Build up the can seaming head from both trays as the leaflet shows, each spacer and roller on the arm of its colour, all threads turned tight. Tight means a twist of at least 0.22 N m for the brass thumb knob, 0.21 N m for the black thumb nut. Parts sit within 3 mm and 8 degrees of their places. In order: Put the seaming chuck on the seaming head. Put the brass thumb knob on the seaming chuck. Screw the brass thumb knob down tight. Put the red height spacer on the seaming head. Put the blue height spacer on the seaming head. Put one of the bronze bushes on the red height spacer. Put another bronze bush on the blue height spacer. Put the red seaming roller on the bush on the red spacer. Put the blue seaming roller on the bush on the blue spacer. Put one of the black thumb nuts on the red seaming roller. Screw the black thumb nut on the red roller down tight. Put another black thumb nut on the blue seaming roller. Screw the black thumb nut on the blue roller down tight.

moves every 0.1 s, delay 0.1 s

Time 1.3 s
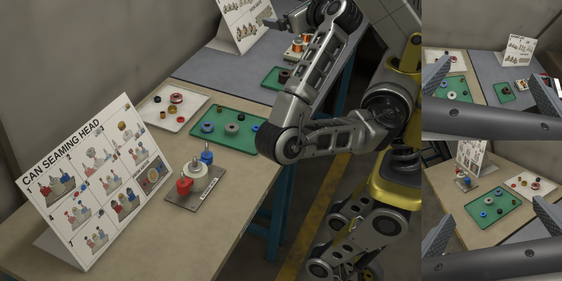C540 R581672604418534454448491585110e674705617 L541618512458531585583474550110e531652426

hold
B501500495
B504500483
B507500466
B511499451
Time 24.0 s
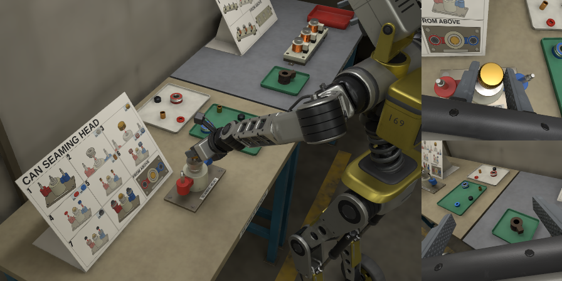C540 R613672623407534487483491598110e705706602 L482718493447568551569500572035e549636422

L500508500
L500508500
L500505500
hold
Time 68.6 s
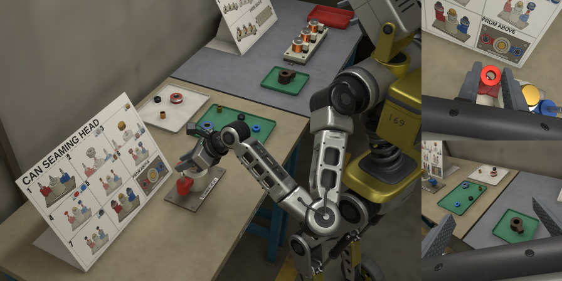C540 R613672623407534487483491598110e705706601 L473717476431569523532500595029e561711423

L500513499
L500514500
L500514500
L500514500
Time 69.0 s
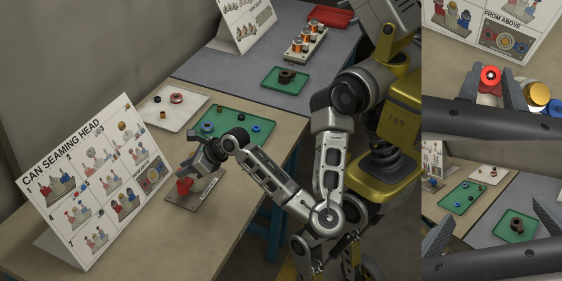C540 R613672623407534487483491598110e705706601 L473722476431569523532500595029e564713424

L500516500
L500514500
L500510501
L500508500
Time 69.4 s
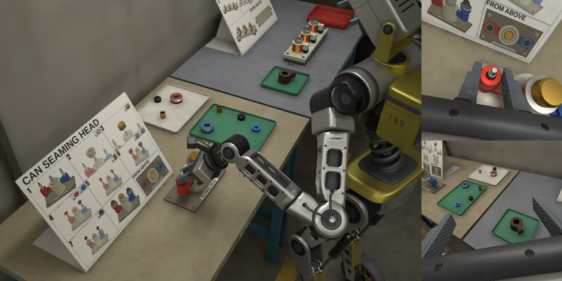C540 R613672623407534487483491598110e705706601 L473728475431569523532500595029e566714425

L500506500
hold
hold
L500501500500500500510
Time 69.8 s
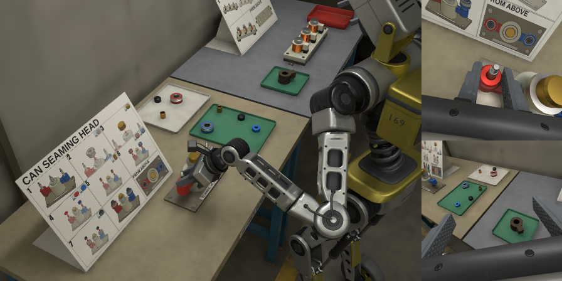C540 R613672623407534487483491598110e705706601 L473730475431569523532500595029e567715425

hold
hold
hold
L499499500
L499496500
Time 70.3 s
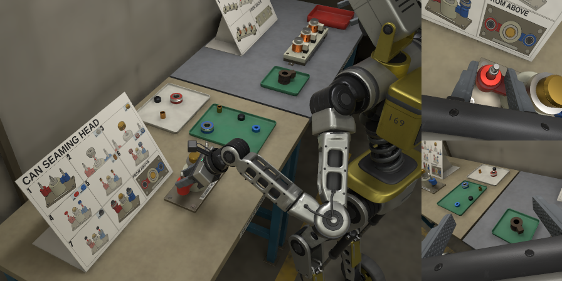C540 R613672623407534487483491598110e705706601 L473730475431569523532500595039e567715425

L502491500
L506485499e500493495
L511477498500501500500
L516469501500503499500
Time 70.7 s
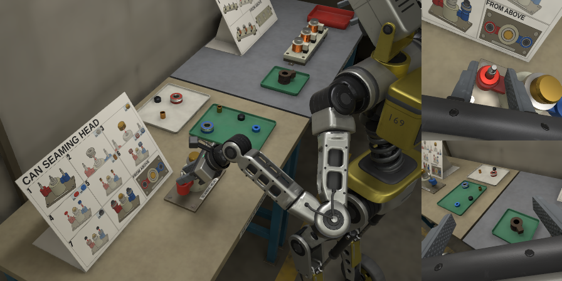C540 R613672623407534487483491598110e705706601 L474725475431569523532500595039e567714424

L519469511500507499500
L518477526499514499500
L516486537499518498500
L515492542499519498500
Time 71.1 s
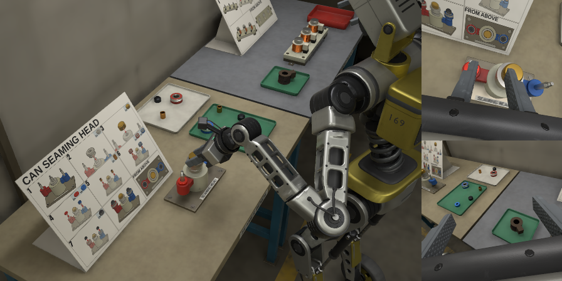C540 R613672623407534487483491598110e705706601 L483713485438570535549500587039e562709421

L514495544499519499503
L514497545499519499500e471487501
L516498544499519498500e470485501
L518500542499518498500e471486504
